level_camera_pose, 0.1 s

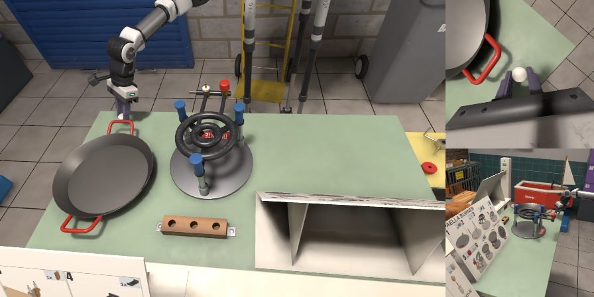R -385 587 615, -27 92 -28, -73 -1 69, 29. Base. Camera 616, -5 79 61, 100 7 0
R404647404473592472427499569029 B500500500

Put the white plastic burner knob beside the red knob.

R409639403472592474430499572021
